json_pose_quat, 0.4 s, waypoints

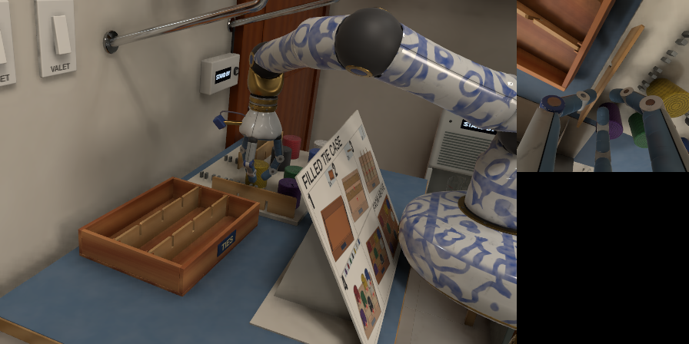R 555 -36 914, -1 1 -100, -1 -100 -1, 21, tips 0 -18 147, 16 9 146, -16 10 147. Base. Camera 213 905 1337, 31 -87 -39, -92 -37 10
{"arm": {"position": [0.555, -0.036, 0.914], "rotation": [0.006, -1.000, 0.006, 0.005], "gripper": 0.021, "thumb": [0.000, -0.018, 0.147], "index": [0.016, 0.009, 0.146], "middle": [-0.016, 0.010, 0.147]}, "base": [0.000, 0.000, 0.000]}

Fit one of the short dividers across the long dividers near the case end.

{"arm": {"position": [0.557, -0.037, 0.882], "rotation": [-0.002, -1.000, 0.005, 0.001], "middle": [-0.016, 0.009, 0.147]}}
